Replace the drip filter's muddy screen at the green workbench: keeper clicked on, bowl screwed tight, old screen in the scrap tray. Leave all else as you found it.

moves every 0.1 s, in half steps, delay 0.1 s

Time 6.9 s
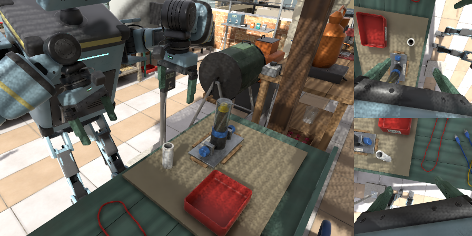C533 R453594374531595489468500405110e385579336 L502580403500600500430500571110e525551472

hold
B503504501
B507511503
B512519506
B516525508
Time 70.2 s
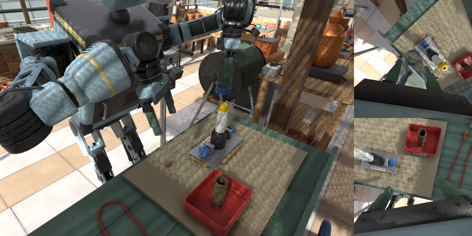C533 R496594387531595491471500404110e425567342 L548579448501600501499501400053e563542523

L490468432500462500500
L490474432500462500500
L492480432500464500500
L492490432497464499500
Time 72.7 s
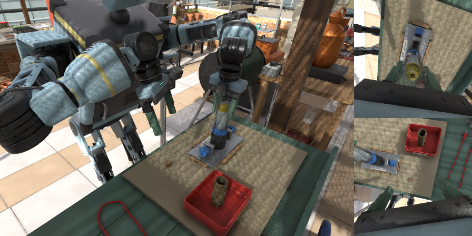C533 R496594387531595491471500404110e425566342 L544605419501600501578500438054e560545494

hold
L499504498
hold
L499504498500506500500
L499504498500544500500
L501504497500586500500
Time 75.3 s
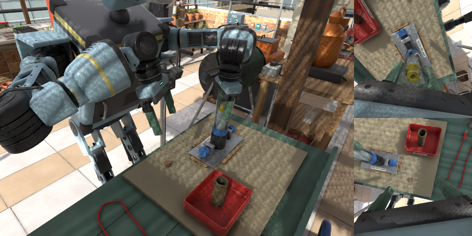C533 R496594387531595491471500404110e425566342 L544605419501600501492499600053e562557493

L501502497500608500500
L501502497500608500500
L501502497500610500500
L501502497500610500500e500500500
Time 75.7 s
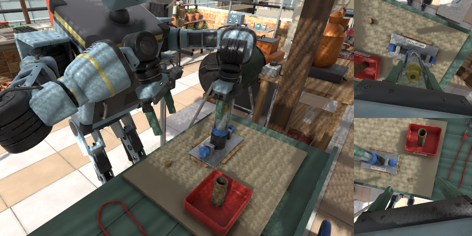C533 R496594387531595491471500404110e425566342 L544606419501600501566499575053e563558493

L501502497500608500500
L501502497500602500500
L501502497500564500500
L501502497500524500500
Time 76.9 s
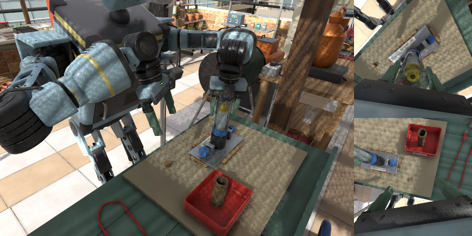C533 R496594386531595491471500404110e425566342 L544606419501600501600499495064e563560492

L500500500500412500500
L500500500500394500500
L500500500500390500500e500488504
L500498500500390500500
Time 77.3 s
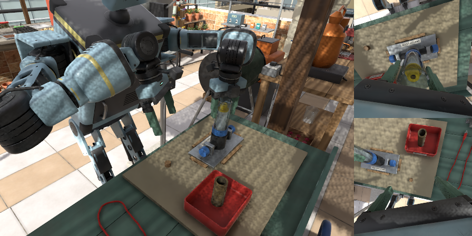C533 R496594386531595491471500404110e425566342 L544606419501600501588499548064e563559493

L500498500500390500500
L500500500500390500500
L500500500500390500500
L500500500500390500500
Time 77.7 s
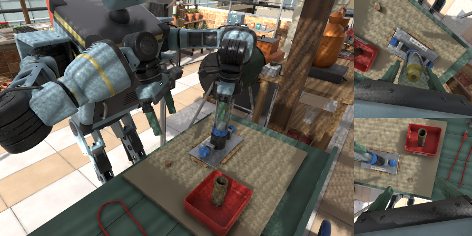C533 R496594387531595491471500404110e425566342 L544606419501600501524499597064e562557493

L500500500500390500500
L500500500500390500500e499486503
L500500500500390500500
L500500500500390500500
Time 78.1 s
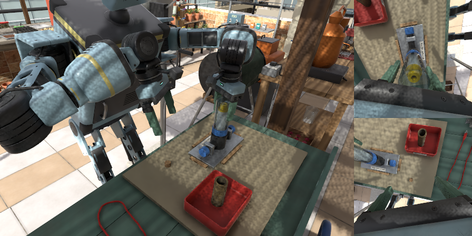C533 R496594387531595491471500404110e425567342 L544606419501600501445500583064e562556493

L498500501500390500500
L500500500500390500500
L500498500500390500500
L500500500500390500500e498488501
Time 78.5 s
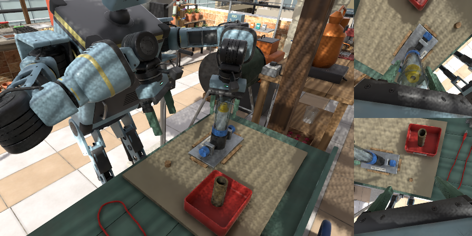C533 R496594387531595491471500404110e425567342 L544606419501600501401501516064e562554493

L500500500502392499500
L500500500502390499500
L500500500500390500500
L500500500500390500500e497482503
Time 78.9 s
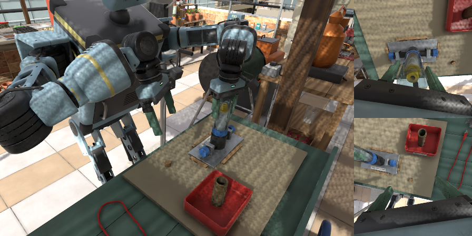C533 R496594387531595491471500404110e425567342 L544606419501600501422501438064e562552493

L500500500500390500500
L500498500499390498500
L498500501500390500500
L500500500500390500500
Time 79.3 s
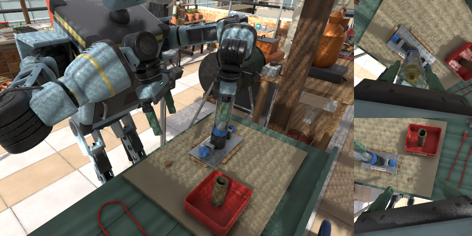C533 R496594387531595491471500404110e425567342 L544606419501600501493501400064e561549494

L500500500502390499500
L500500500500390500500
L500500500500398500500
L500500500500436500500
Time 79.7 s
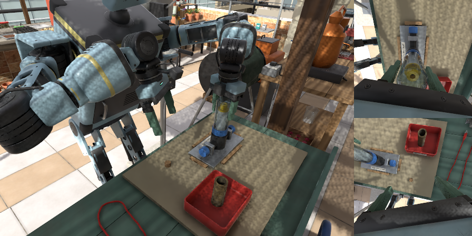C533 R496594386531595491471500404110e425567342 L544606419501600501569500427064e560547494

hold
L500500500
L500500500500500500460
L500500500500500500460
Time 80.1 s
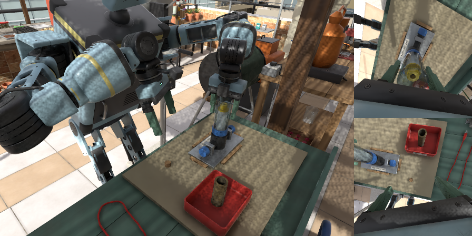C533 R496594387531595491471500404110e425567342 L544606419501600501586499449064e560546494

L500500500500500500460
L502500499500500500490
L502500499500508500490
L502500499500546500490e500500500
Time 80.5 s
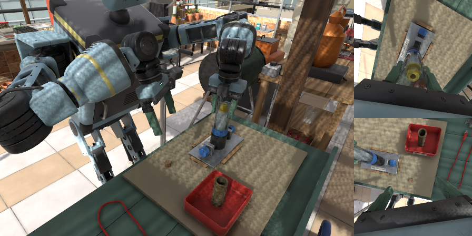C533 R496594387531595491471500404110e425567342 L544606419501600501586500449054e560546494

L502502499500588500500
L502502499500608500500
L502502499500612500500
L502504499500612500500
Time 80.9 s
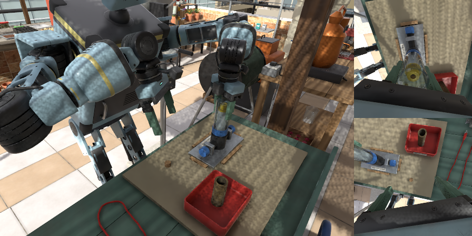C533 R495594387531595491471500404110e425566342 L544606419501600501538500408054e561548494

L504504498500612500500e502508499
L504504498500612500500
L503504497500612500500
L503504497500612500500
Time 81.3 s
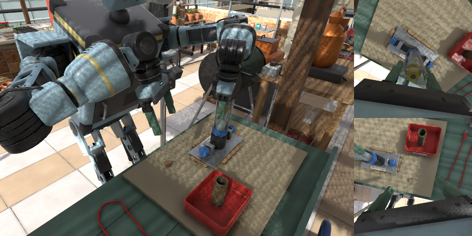C533 R495594387531595491471500404110e425567342 L544606419501600501457501410054e561550494

L503504497500612500500
L502504495500612500500
L502504495500612500500e500508496
L502504495500612500500
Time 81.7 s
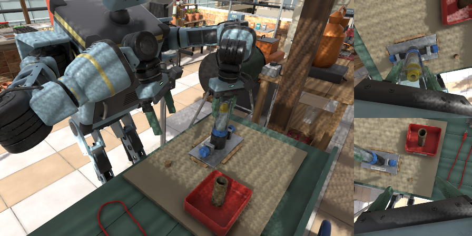C533 R496594387531595491471500404110e425567342 L544606419501600501404501471054e562553494

L502504495500612500500
L500504496500612500500
L499504494500612500500e499508494
L499504494500612500500
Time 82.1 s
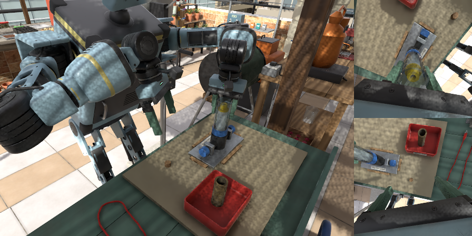C533 R496594387531595491471500404110e425567342 L544606419501600501414500551054e562555494

L498504495500612500500
L498504496500612500500e499504498
L498504496500614500500
L498504496500614500500
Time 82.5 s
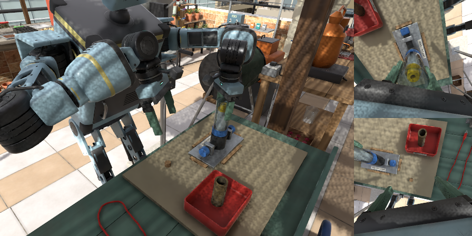C533 R496593387531595491471500404110e425566342 L544606419501600501490499600054e562557493

L498504496500612500500
L497504497500612500500
L497504499500612500500
L497504499500612500500e500504496
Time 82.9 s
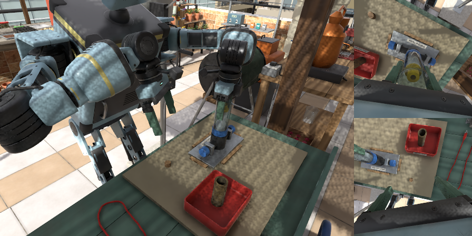C533 R496594387531595491471500404110e425566342 L544606419501600501567499574054e563559493

L497504499500612500500
L500504500500612500500
L500502500500606500500
L500502500500566500500
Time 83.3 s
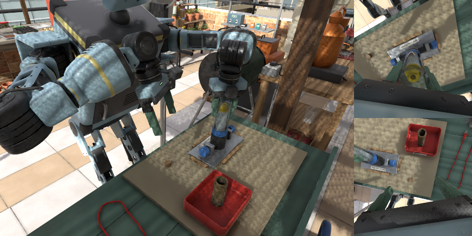C533 R495594386531595491471500404110e425567342 L544606419501600501599499511054e563560493

L500502500500524500500
hold
hold
L501502502500500500510
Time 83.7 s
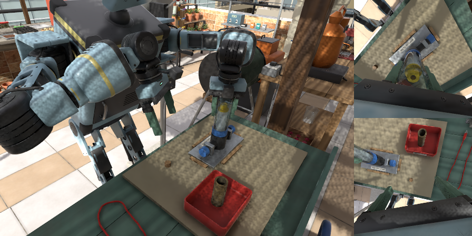C533 R496594387531595491471500404110e425567342 L544606419501600501600499491054e563561492

hold
hold
hold
L499500498500492500500
L499500498500454500500e499488503
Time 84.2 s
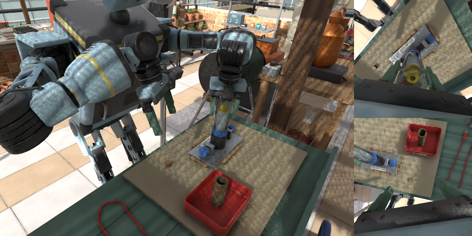C533 R496594387531595491471500404110e425567342 L544607419501600501600499491064e563561493

L500500500500412500500
L500498500500394500500
L500502500500390500500
L502500499500390500500
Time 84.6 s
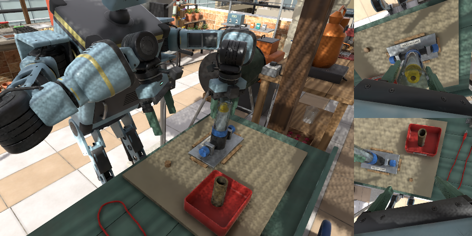C533 R496594387531595491471500404110e425567342 L544607419501600501585499553064e563559493

L500500500500390500500
L500498500500388500500
L500498500500388500500e499486503
L500500500500390500500
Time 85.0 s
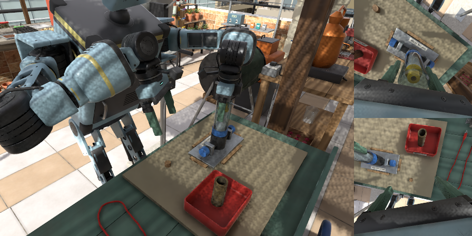C533 R496594387531595491471500404110e425567342 L544607419501600501517499599064e562557493

L500500500500390500500
L500500500500390500500
L500500500500390500500
L500500500500390500500
